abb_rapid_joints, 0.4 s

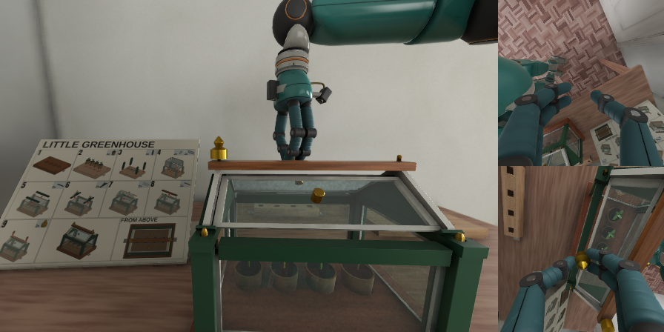R joints 100 90 -78 114 110 -91 -113, 387 -317 223, -2 1 -100, -93 37 2, 13, tips 0 -15 145, 12 15 147, -12 15 146. L joints 120 90 -78 123 -56 98 76, 314 256 313, -1 0 -100, 97 25 -1, 28, tips 0 23 146, 12 -22 146, -12 -22 147. Torso joints 482. Base. Head -38 8. Camera 181 -57 247, 78 -61 -14, -61 -79 0
T_ROB_R: MoveAbsJ [100.2,90.1,-77.7,114.0,110.0,-91.1,-112.6], vmax, fine, tool0;
T_ROB_R: g_MoveTo 13.1;
T_ROB_R: Set_thumb [0.0,-15.3,144.5];
T_ROB_R: Set_index [11.5,15.0,146.5];
T_ROB_R: Set_middle [-11.5,14.7,145.9];
T_ROB_L: MoveAbsJ [120.0,90.0,-78.4,123.3,-55.9,98.3,75.8], vmax, fine, tool0;
T_ROB_L: g_MoveTo 27.9;
T_ROB_L: Set_thumb [0.0,23.0,145.7];
T_ROB_L: Set_index [11.5,-22.3,146.4];
T_ROB_L: Set_middle [-11.5,-21.7,146.8];
Set_torso [481.7];
Set_base [0.0,0.0,0.0];
Set_head [-37.9,8.0];

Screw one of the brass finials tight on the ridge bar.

T_ROB_R: MoveAbsJ [103.4,90.4,-69.2,123.2,117.4,-97.6,-138.4], vmax, fine, tool0;
T_ROB_R: g_MoveTo 0.0;
T_ROB_R: Set_thumb [0.0,8.7,131.5];
T_ROB_R: Set_index [11.5,-6.0,136.5];
T_ROB_R: Set_middle [-11.5,-5.3,136.9];
T_ROB_L: MoveAbsJ [120.0,89.9,-78.4,123.3,-55.9,98.3,75.9], vmax, fine, tool0;
T_ROB_L: g_MoveTo 28.2;
T_ROB_L: Set_thumb [0.0,23.2,145.7];
T_ROB_L: Set_index [11.5,-22.4,146.4];
T_ROB_L: Set_middle [-11.5,-21.9,146.9];
Set_base [0.1,0.1,0.0];
